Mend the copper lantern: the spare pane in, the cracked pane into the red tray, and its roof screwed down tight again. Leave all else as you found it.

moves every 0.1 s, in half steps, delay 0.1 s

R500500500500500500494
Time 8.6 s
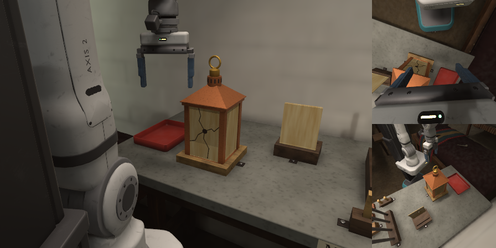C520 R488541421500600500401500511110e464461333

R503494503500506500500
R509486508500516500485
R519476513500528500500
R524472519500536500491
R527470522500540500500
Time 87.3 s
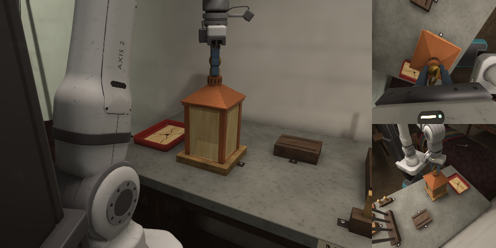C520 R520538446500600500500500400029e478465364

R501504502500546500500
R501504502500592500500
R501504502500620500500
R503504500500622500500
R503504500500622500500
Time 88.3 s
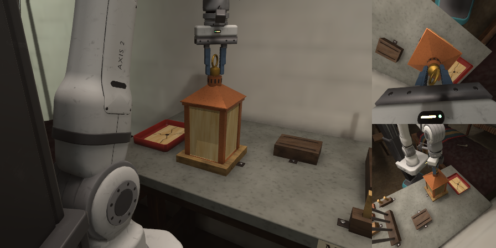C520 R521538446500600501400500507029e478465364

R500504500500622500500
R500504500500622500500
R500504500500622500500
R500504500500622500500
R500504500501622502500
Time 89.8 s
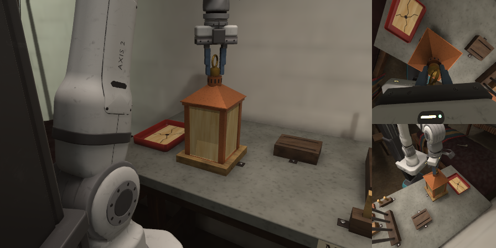C520 R521538446500600499600500504029e479465364

hold
hold
R501502502500502500500
hold
hold
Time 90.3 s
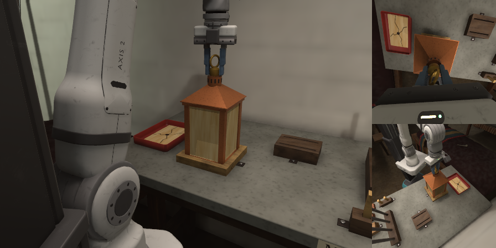C520 R520538446500600500596500471029e478465364

R501502502500500500519
hold
hold
hold
R500500500
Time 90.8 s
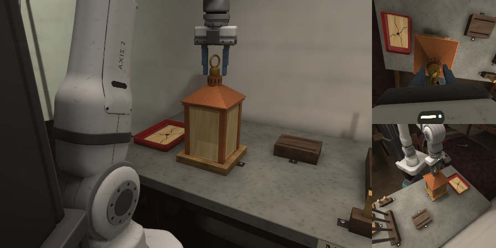C520 R521539446500600500596500471048e479465364

hold
R500500500500476500500
R500500500500430500500
R500500500500394500500
R500500500500382500500
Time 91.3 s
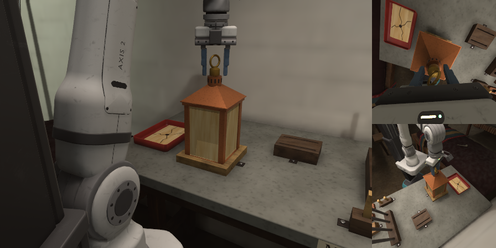C520 R521539446500600500600500500048e479465364

R500498500500380500500
R500498500500380500500
R500498500500378500500
R500500500500378500500
R499500498500380500500
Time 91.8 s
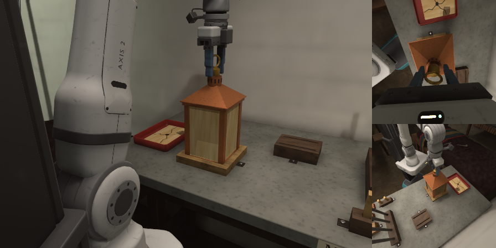C520 R521539446500600500541500591048e478465364

R500500500500380500500
R500500500500380500500
R500500500500380500500
R500500500500380500500
R500498500500378500500
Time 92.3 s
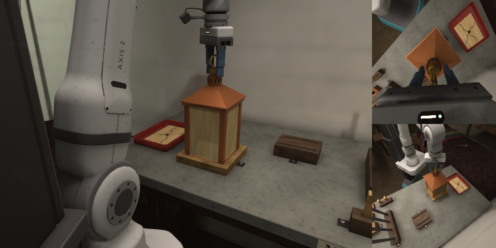C520 R521539446500600500451500587048e478465364

R500498500500378500500
R500500500499380498500
R500500500499380498500
R500500500500380500500
R500498500500378500500
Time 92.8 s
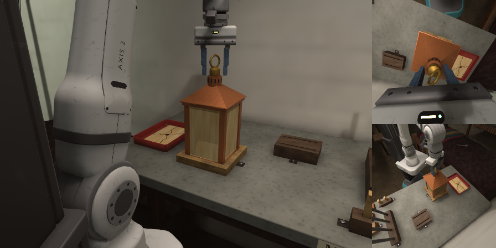C520 R521539446500600500400500501048e478465364

R499498498500378500500
R500500500500380500500
R500500500500380500500
R500500500500380500500
R500498500500378500500
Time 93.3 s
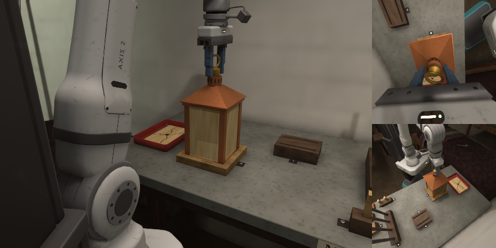C520 R521539446500600500449500414048e479465364

R500500500500380500500
R502500499500380500500
R500500500502380499500
R500498500502378499500
R500500500500404500500
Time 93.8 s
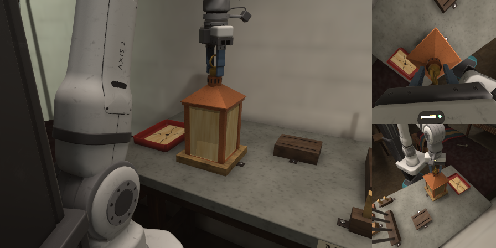C520 R521538446500600500557500418048e478465364

R499500498500448500500
R500500500
hold
R500500500500502500460
R500500500500500500460
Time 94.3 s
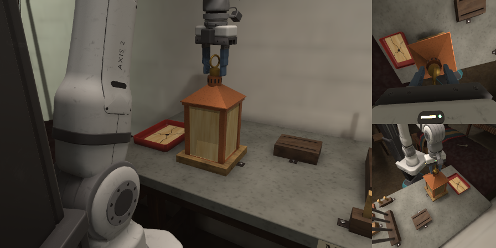C520 R521538446500600500575500433048e478465364

R500500500500500500460
R500498500500500500461
hold
hold
R500500500500526500500
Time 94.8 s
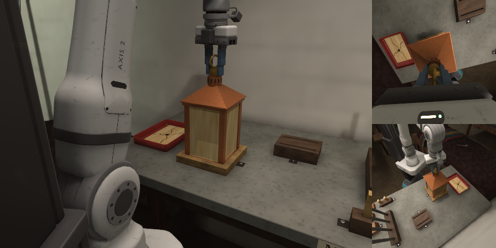C520 R521538446500600500574500433029e478465364

R500500500500570500500
R500500500500604500500
R500500500500618500500
R500500500500620500500
R500500500500622500500
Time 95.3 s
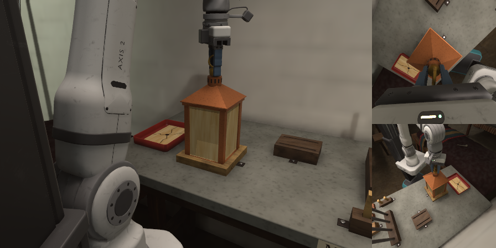C520 R521538446500600500513500401029e478465364

R500500500500622500500
R498500501501622502500
R498500501501620502500
R498500501501620502500
R498500501500620500500
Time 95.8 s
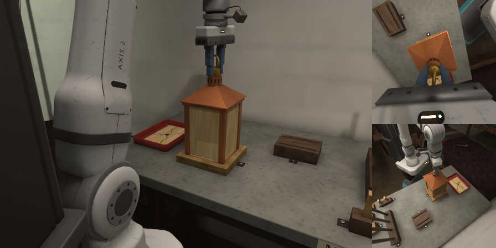C520 R521539446500600500415500448029e478465364

R500500503500622500500
R501500502501622502500
R501500502501622502500
R501500502502620499500
R501500502500620500500
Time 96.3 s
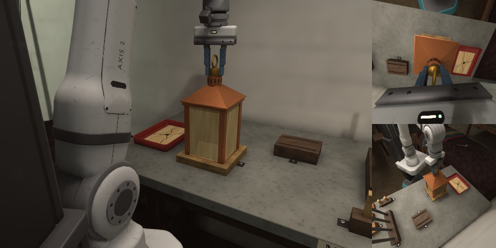C520 R520539446500600500408500538029e478465364

R501500502500620500500
R501500502502622499500
R500500500502622499500
R501500502500622500500
R501500502500620500500
